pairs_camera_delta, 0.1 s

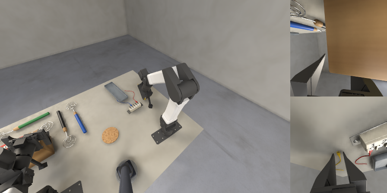R -1 15 816, -20 31 93, -92 27 -28, 26. L -528 194 525, -42 -54 73, -90 14 -42, 75. Camera 642, 0 -65 -76

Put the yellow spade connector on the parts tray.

R: position x=+1 y=-1 z=+1 rotation rx=+0.1 ry=+0.2 rz=+0.0 grip=-6 | L: position x=+0 y=+0 z=+0
